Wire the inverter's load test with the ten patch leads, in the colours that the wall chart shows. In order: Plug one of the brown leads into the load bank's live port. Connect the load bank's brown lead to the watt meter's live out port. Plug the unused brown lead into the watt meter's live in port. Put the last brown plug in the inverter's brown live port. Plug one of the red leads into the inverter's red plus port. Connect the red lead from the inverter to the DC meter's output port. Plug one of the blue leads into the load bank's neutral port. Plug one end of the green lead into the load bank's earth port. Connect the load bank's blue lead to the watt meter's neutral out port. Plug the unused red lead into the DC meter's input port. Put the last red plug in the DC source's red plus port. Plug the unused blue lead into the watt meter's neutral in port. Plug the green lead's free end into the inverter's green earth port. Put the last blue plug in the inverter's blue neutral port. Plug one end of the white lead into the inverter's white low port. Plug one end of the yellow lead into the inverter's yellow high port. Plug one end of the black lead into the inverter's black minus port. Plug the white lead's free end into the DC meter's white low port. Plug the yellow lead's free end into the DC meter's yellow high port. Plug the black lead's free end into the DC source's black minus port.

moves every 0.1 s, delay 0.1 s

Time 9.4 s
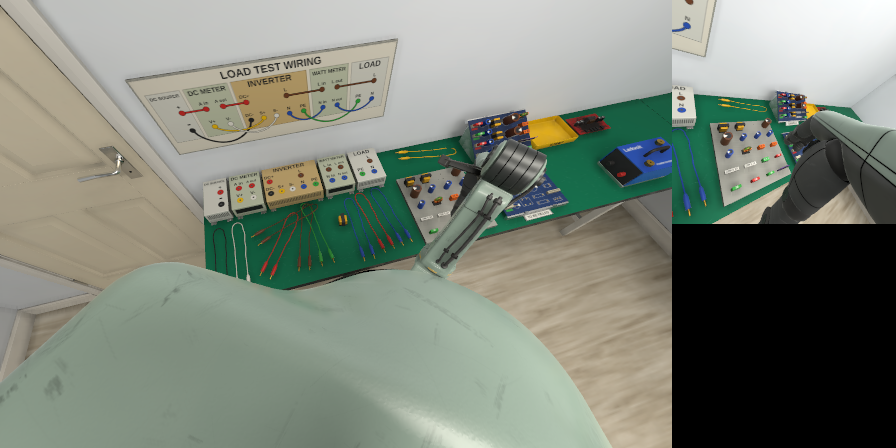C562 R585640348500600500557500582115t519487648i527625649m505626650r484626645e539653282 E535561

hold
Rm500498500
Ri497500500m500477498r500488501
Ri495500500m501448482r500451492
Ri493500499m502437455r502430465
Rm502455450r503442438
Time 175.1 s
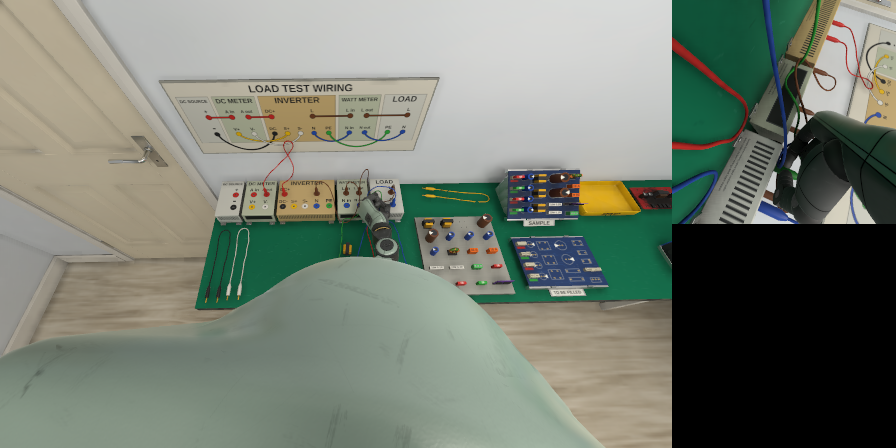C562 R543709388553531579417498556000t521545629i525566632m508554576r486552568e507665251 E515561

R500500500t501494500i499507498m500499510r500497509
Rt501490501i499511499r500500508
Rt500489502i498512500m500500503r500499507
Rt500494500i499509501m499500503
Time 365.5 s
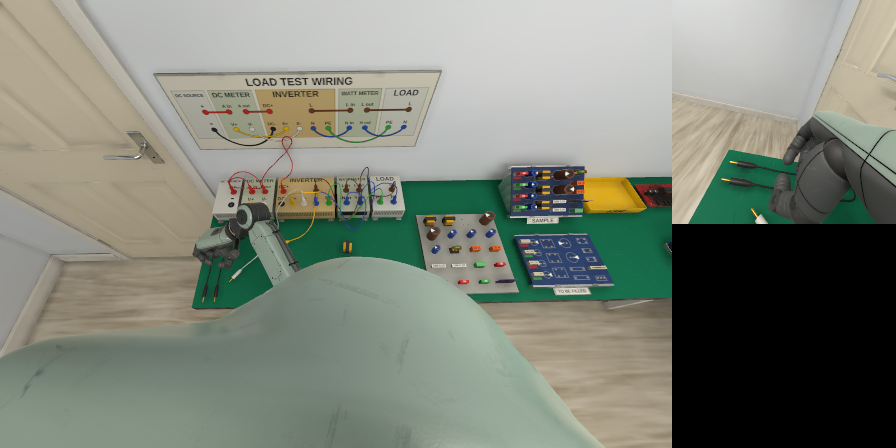C562 R405704322482591463403490522005t522538629i524574630m508552589r487548580e490662268 E515561

hold
R500500500
hold
R500500500t500499500i500501500
R498504492
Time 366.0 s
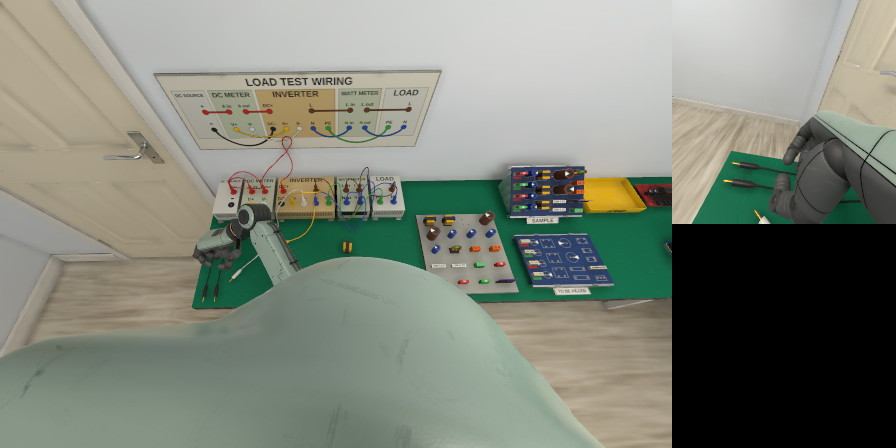C562 R405705322482591462403490522005t522538629i524574630m508552589r487548580e490662269 E515561

R496510481500501500500
R495517473501503500500
R494521470501503501500
R496524475500503501500
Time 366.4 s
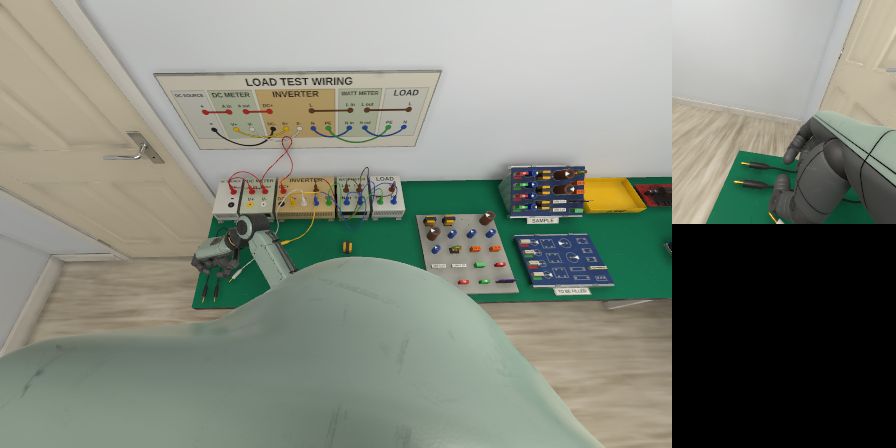C562 R402712311481591463404489525007t522537629i524575630m507552590r487548580e494664260 E515561

R497524484500503500500
R498521492
R499515498
R500510500
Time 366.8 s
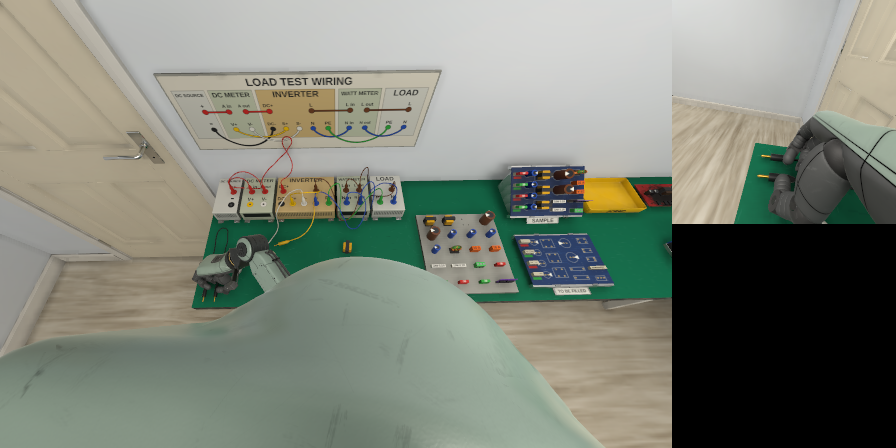C562 R401720307480591463404490527007t522537629i524575630m507552590r487548580e496664257 E515561

R501507500
R502504500500500499500
R504501500500500497500
R505501500499500496500
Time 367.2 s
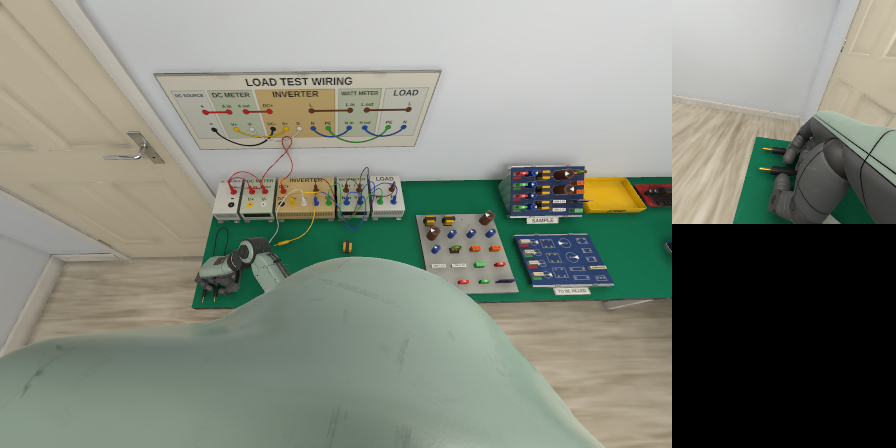C562 R402723307481591463404491527007t523538628i524575630m507552590r487548580e496664257 E515561

R505501500498500495500
R504501500499500496500
hold
R499501499
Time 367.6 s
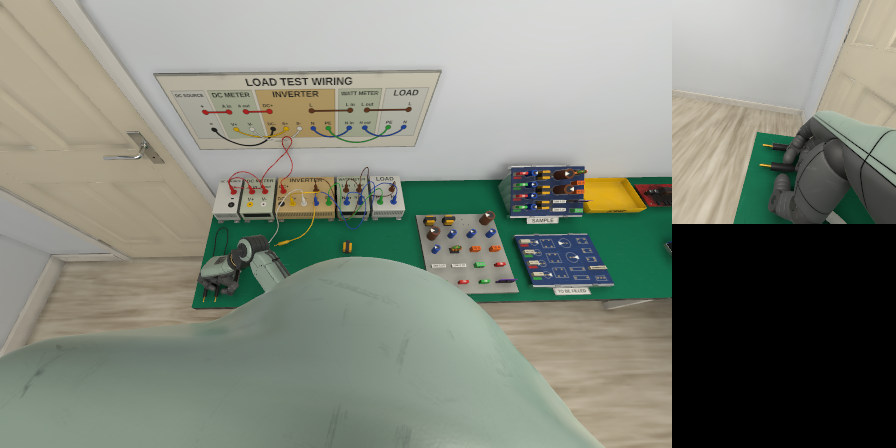C562 R404723307485591462404496527007t523538628i524576630m507552590r487548580e496664257 E515561

R496501499
hold
R498502500i499500501
hold
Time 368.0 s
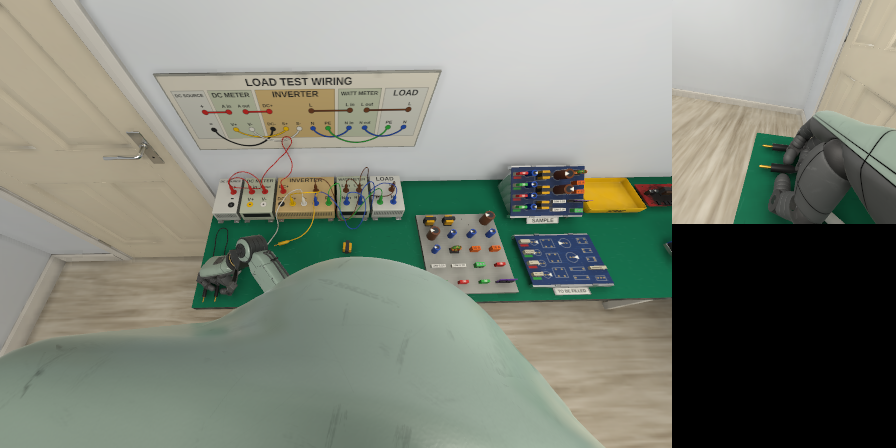C562 R403723307485591462404496527006t523538628i524575630m507552590r487548580e495664258 E515561

hold
hold
Ri500500501
Rt499504500i500497500
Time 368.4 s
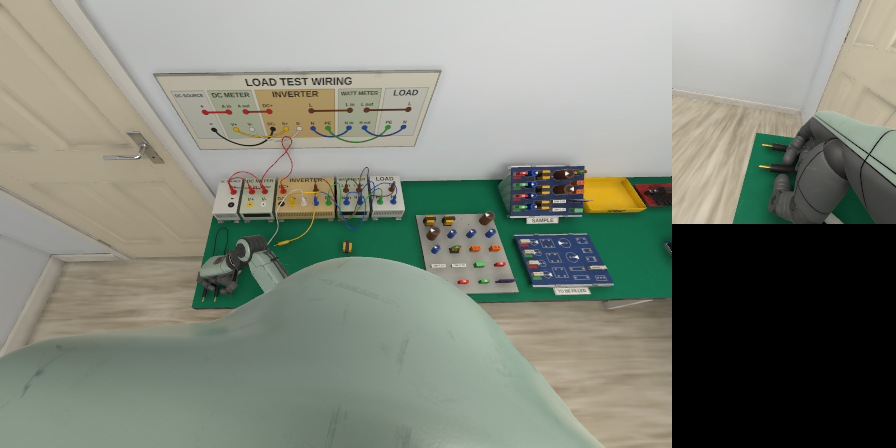C562 R403723307485591462404496528006t523537629i524574630m507552589r487548580e495664258 E515561

Rt500505500i501496500
Ri500501500
Rt500503500
Rt499502500
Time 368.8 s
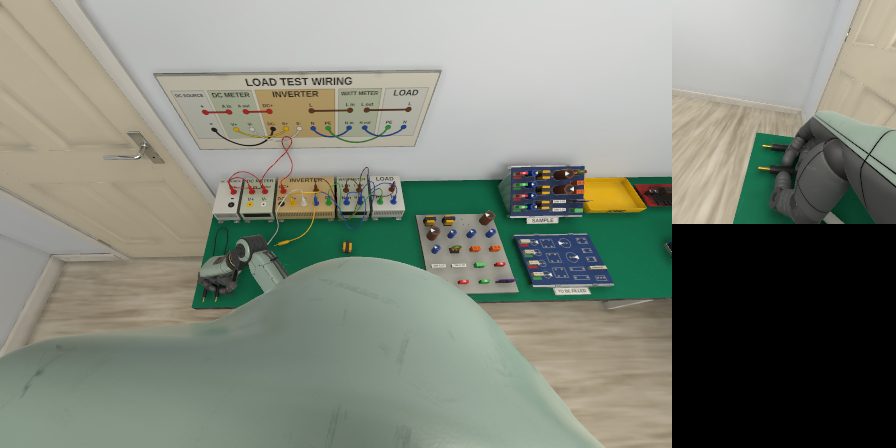C562 R403723307486591462404496527001t523542628i524572630m507552590r487548580e495664258 E515561

Rt499503500
hold
Rt500503500
hold
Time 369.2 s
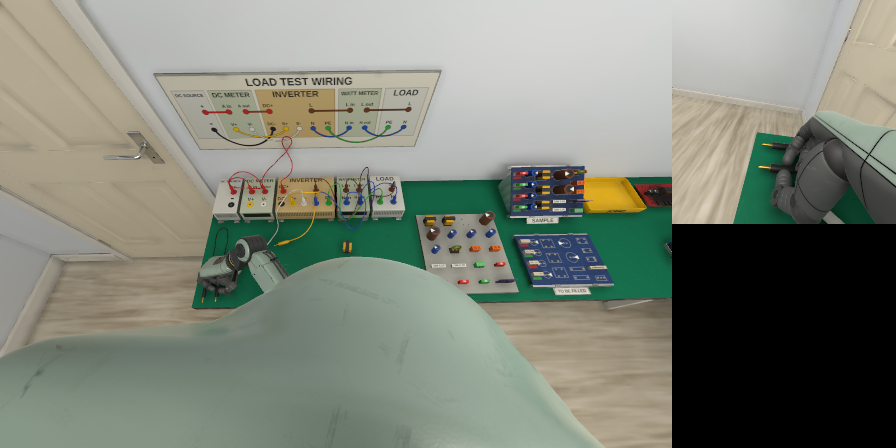C562 R403723307486591462404496527000t522544628i524573630m507552590r487548580e495664258 E515561

Rt500503500
Rt500503498i501495498m500500499r500500499
Rt501511493i502486493m501500497r500500497
Rt503518488i504480488m501500496r500500496
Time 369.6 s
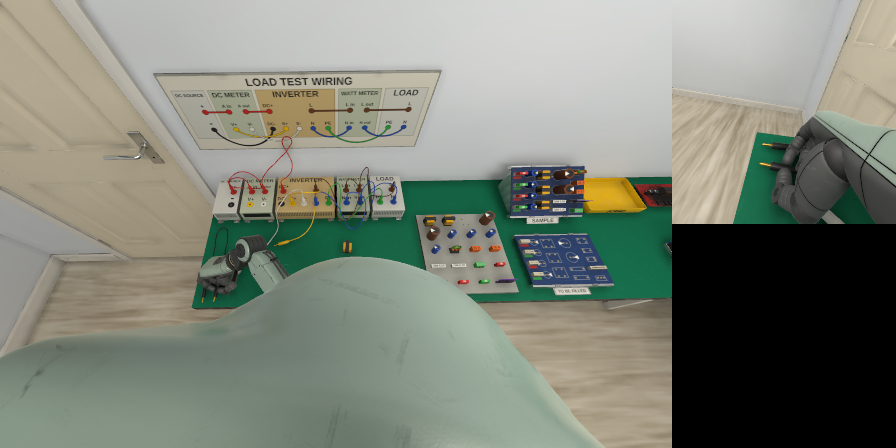C562 R403723307486591462404496527000t523547627i524571629m508552588r487548579e495664258 E515561

Rt503519488m500500496r500500496
Rt502516491i503484492m500500496r500500497
Rt501512494i502488495m500500496r500500497
Rt500508496i501492496m500500496r500500497
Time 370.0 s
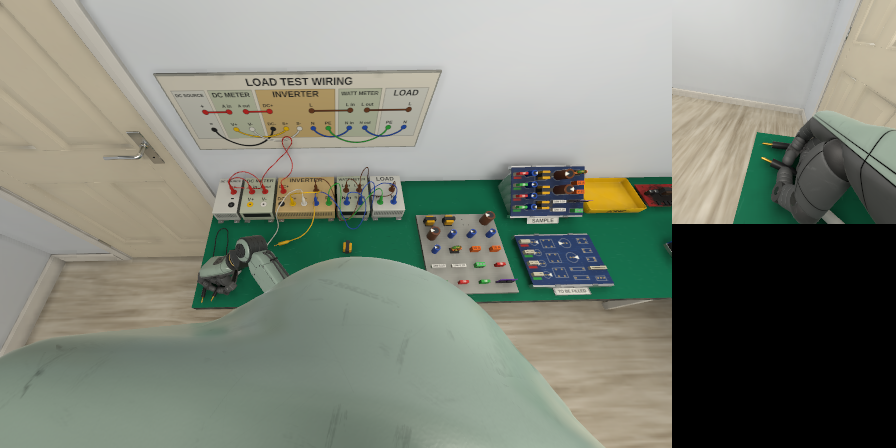C562 R403723307486591462404496527000t523547627i524570629m508552583r487548574e495664258 E515561

Rm500500496r500501497
Rm500500496r500501497
hold
R500496500501500499500m500501497r500501497
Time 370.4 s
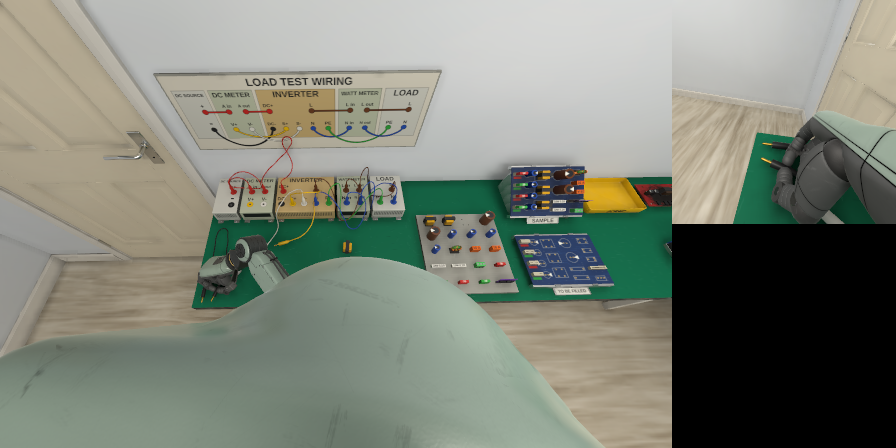C562 R403723307486591462404496527000t523547627i524570630m508552578r487549571e495664258 E515561

R501490501504501498500
R503483504507502496500
R506477508509502495500m500501499r500502499
R509473513512503494500t501511494i502489495
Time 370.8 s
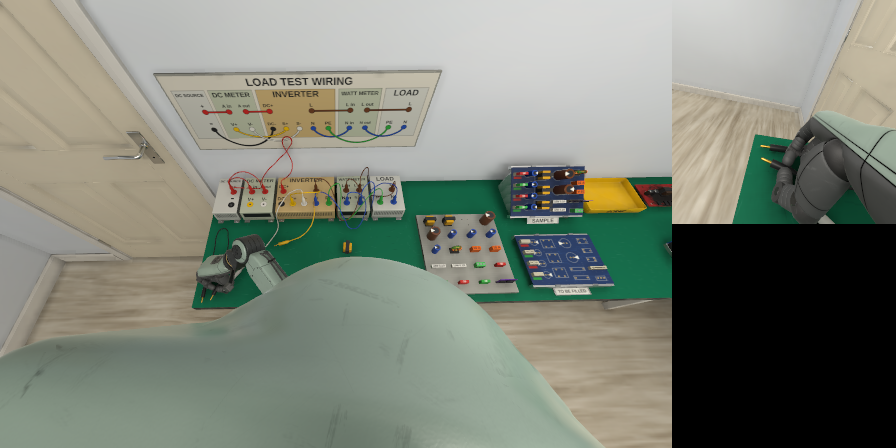C562 R404718308489595470404498529000t523547627i524570630m508553576r486550568e496665256 E515561

R511471517514503492500t501513493i502487494
R512471520515503492500t502515491i503485492
R513471522515503492500t502517489i504483490
R514473523515503491500t502519488i504482489
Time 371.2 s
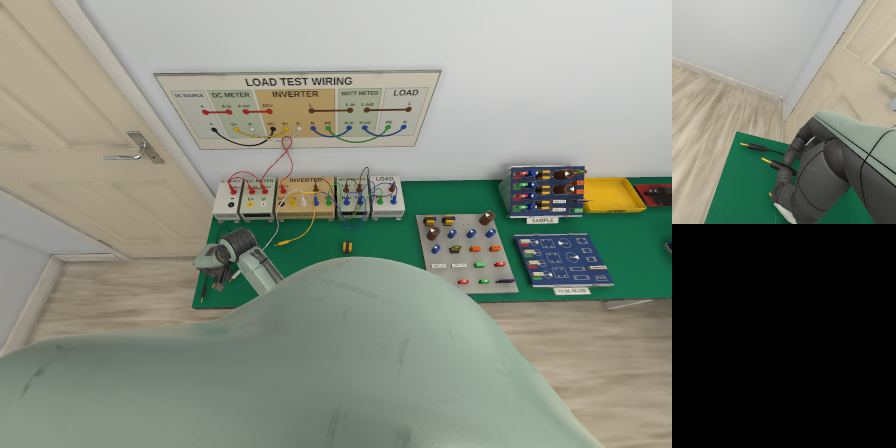C562 R409705317499600491406502534000t523547628i524570630m508554575r486552567e497665254 E515561

R515474525515503491500i504481488
R516477527515504491500t502521487i504480488
R517480528516504491500
R518484529516503491500
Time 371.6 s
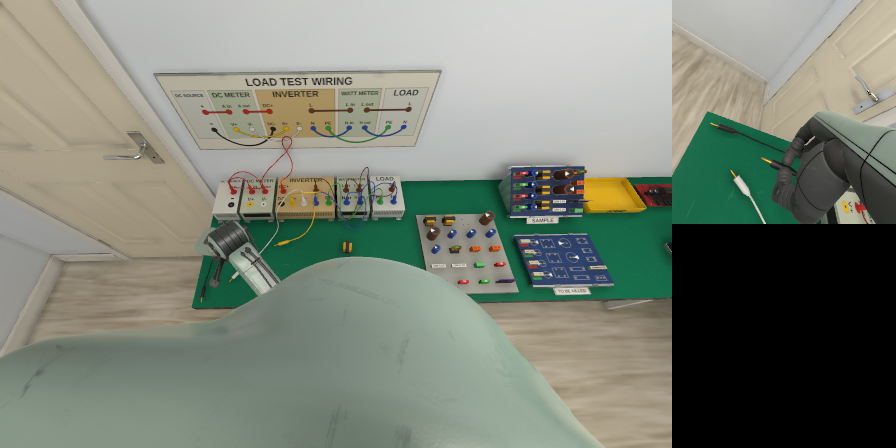C562 R417694330512598514409505540000t523547628i525570630m508554575r486552567e495665255 E515561

R518487530515503491500
R519489531516503491500
R519492531516503491500
R520495531516504491500
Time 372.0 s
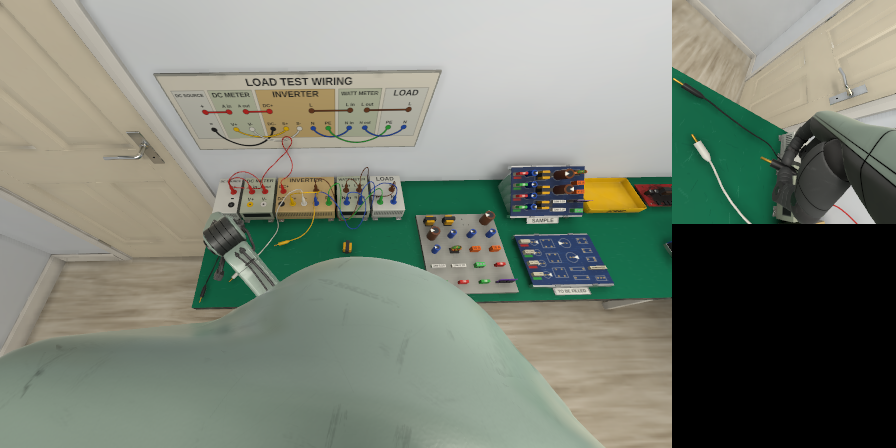C562 R427688346527588538412507547000t523548628i525570630m508554575r486552567e495664256 E515561

R520497532516504491500
R520499532516503491500
R520501532516503492500
R520502532516503492500
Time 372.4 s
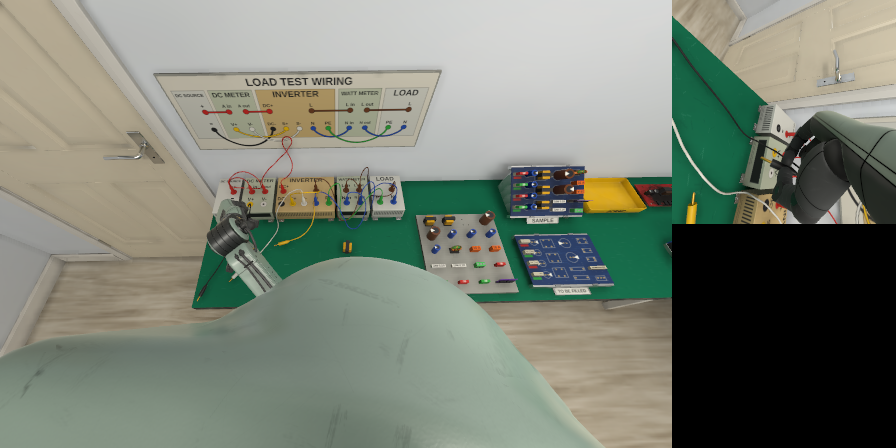C562 R436686359539575553415506553000t523548628i525570630m508554575r486552567e496665255 E515561

R520502532516503491500
R520501533516503491500
R520501533516503492500
R519501531515503492500
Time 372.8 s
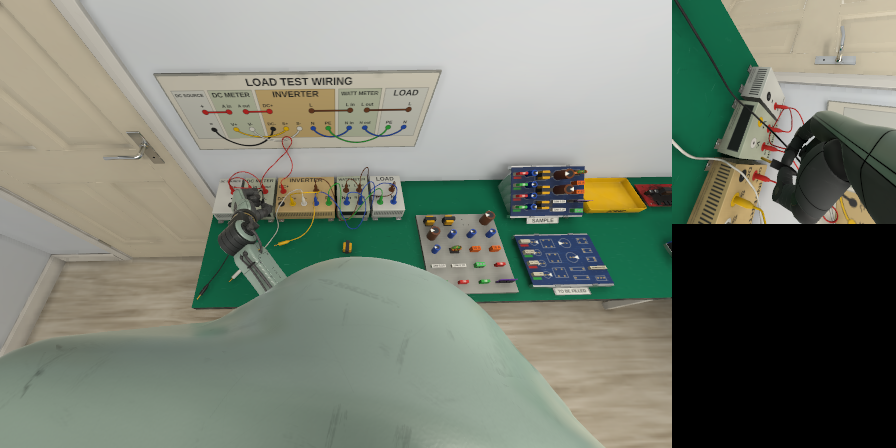C562 R445685374550555566419504559000t523548628i525570630m508554575r486552567e496665256 E515561

R517501528514503492500
R512505520512503493500
R506512510510502495500
R501512503506501497500
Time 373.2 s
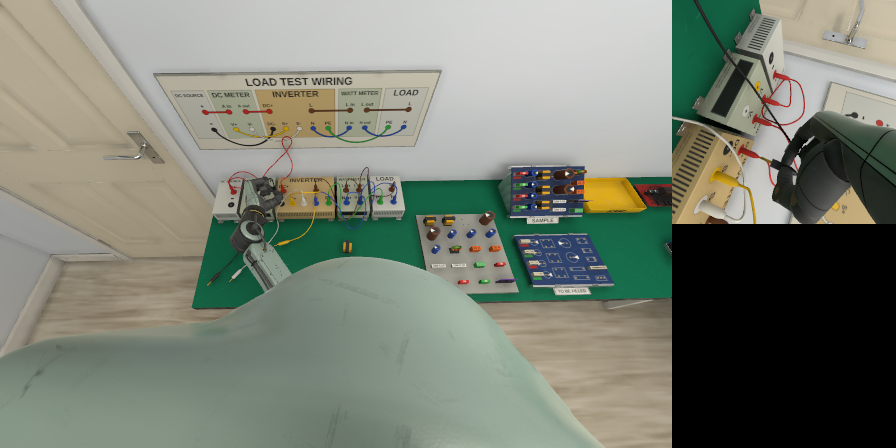C562 R452686385559536572422500563000t523548628i525570630m508554575r486552567e495664258 E515561

hold
Rt503518489i503481489
Rt502514492i502485492m500500499r500500499
Rt501510495i501489495r500500498
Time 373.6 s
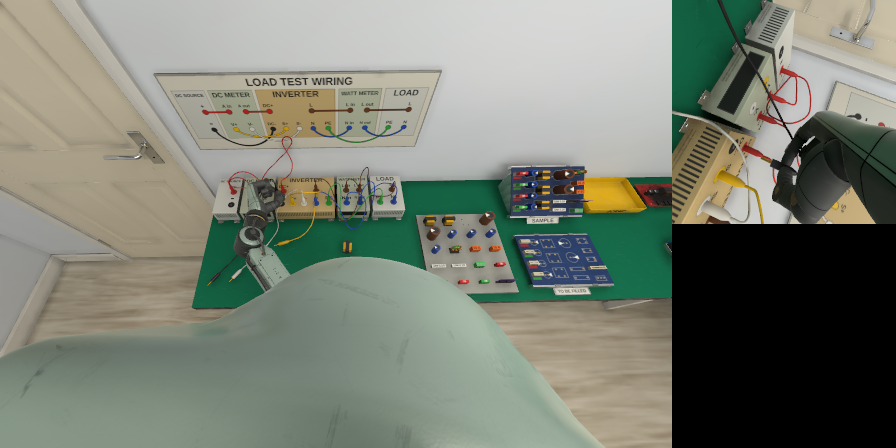C562 R452688385560532573423500563000t523547628i525570630m508554575r486552567e495664258 E515561

R500501500t501509495i502490495r500500499
R500507500501499499500
R500515500502499498500t501510495m500500501r500500501
R501520500502500498500
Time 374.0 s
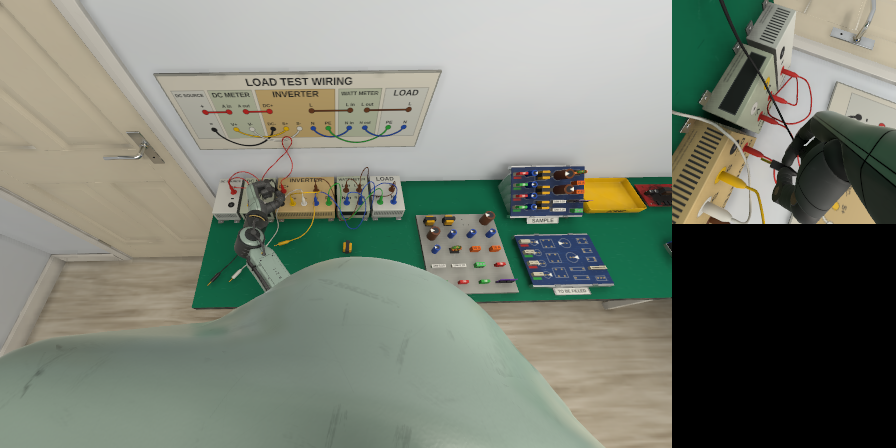C562 R452690385560531574422500563000t523547628i525570631m508554574r486552566e495664258 E515561

R500520501502500498500
R500516501
R500510500
R500507499
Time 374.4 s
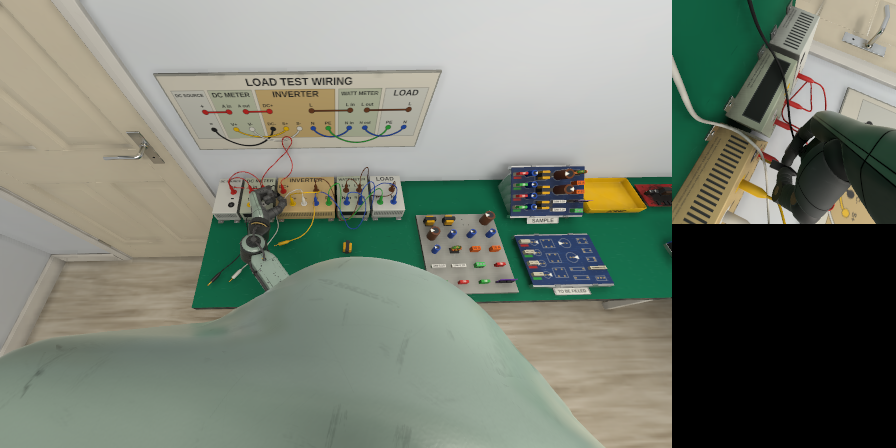C562 R452697386561528575422500563000t523547628i525570631m508554575r486552567e495664258 E515561

R500505499
R500504500
R500504500
R500504500
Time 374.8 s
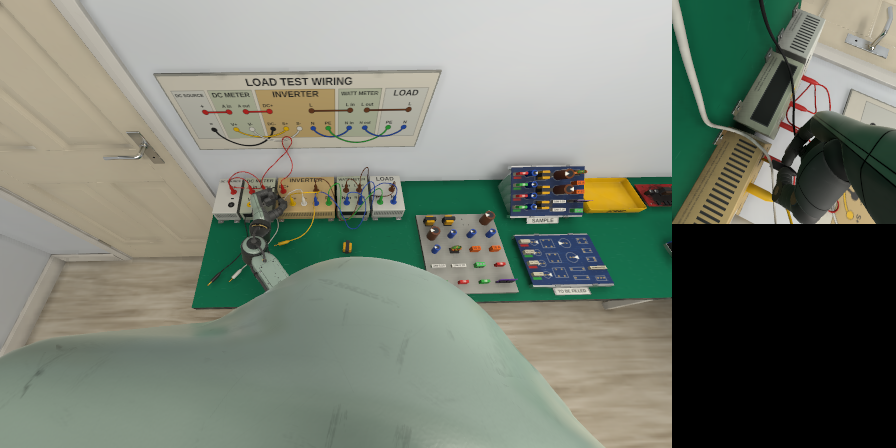C562 R452700386560528575422500563000t523547628i525570631m508554575r486552567e495664258 E515561

R501503500t501511494i502489494
R501503500t502513493i502487493
Rt502515491i502484491
Rt503517490i503482490
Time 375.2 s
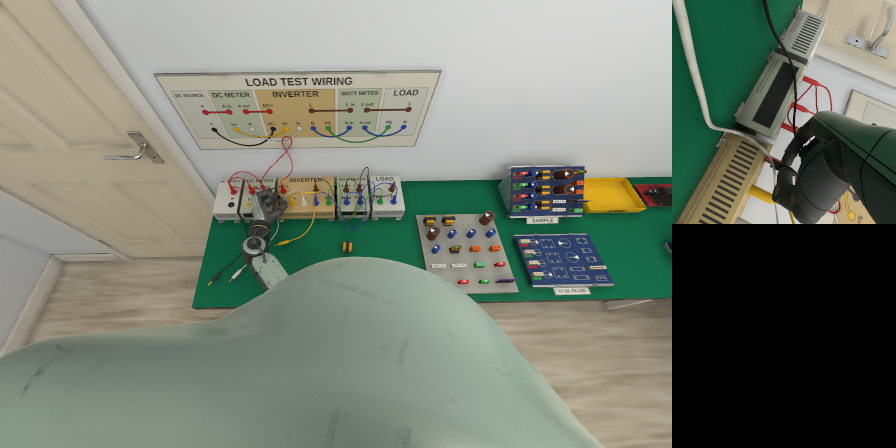C562 R452700386560528575422500563000t522547628i524570631m508554575r486552567e494664259 E515561

Rt503520488i504480488
Rt504523485i505477485
R501503499t504525483i505475483
R502504499i505475483
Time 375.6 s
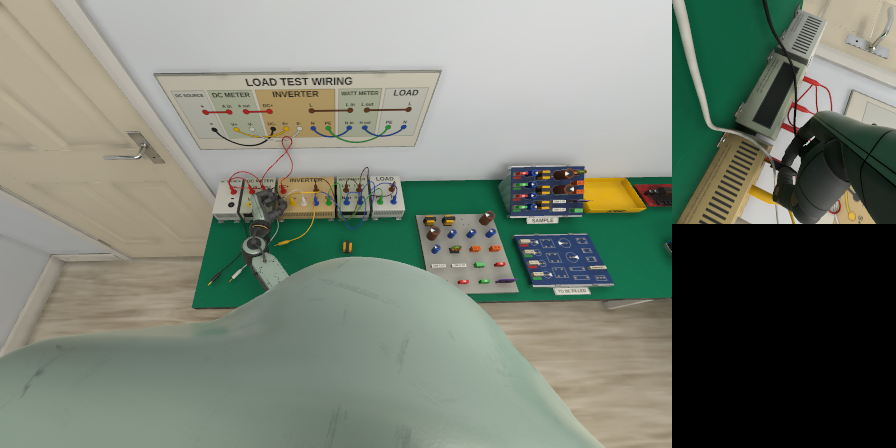C562 R452700386560528575422500563000t522548628i525570631m508554575r486552567e494664259 E515561

R502505499
R502505499
R502507499
R502510499
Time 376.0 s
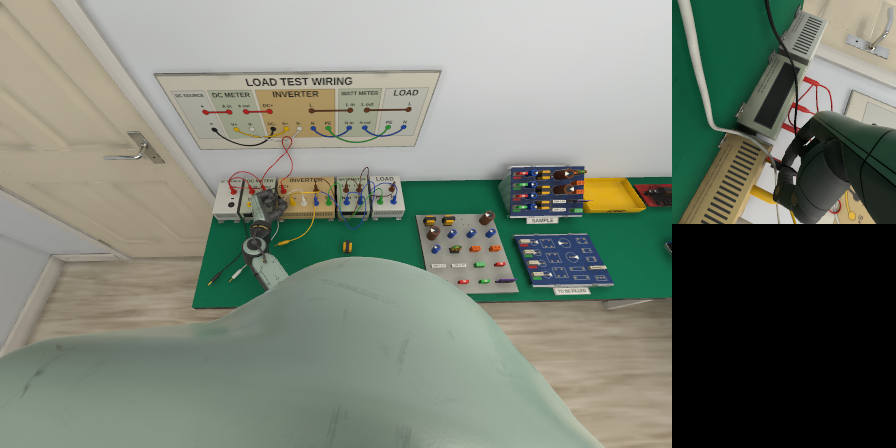C562 R452701386560528575422500563000t522548628i524570631m508554575r486552567e495664259 E515561

R502510499
R503511498
R503513498499500499500
R503514498
